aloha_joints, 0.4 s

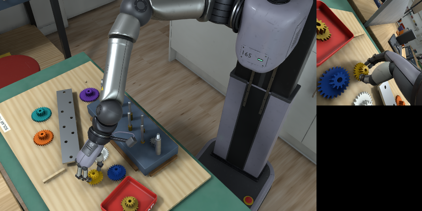R joints 106 34 40 76 -105 -30 66, 638 -208 897, 0 -1 -100, 99 -10 0, 27, tips 13 19 104, 20 59 105, 5 60 105, -8 34 55. Torso joints 814. Base. Camera 928 239 1730, -54 -40 -74, -60 80 1
[1.843, 0.592, 0.690, 1.325, -1.834, -0.519, 1.145, 0.34, 0.013, 0.019, 0.104, 0.020, 0.059, 0.105, 0.005, 0.060, 0.105, -0.008, 0.034, 0.055, 0.814, 0.000, 0.000, 0.000]

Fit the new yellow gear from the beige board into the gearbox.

[1.830, 0.586, 0.687, 1.315, -1.844, -0.510, 1.156, 0.26, 0.012, 0.019, 0.104, 0.020, 0.054, 0.105, 0.005, 0.054, 0.105, -0.008, 0.034, 0.055, 0.814, 0.000, 0.000, 0.000]
